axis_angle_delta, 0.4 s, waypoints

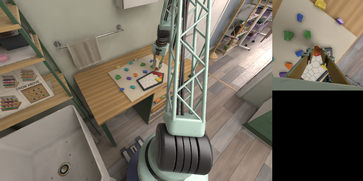R 610 -516 84, 2 -2 -100, -91 -42 -1, 33. Base. Camera 41 164 784, 50 -38 -77, -60 -80 0

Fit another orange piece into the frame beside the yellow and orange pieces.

position: -6.3 4.6 -0.8; rotation: 0.05 0.03 -1.00 26.6; gripper: 2.0
base: 0.0 0.0 0.0
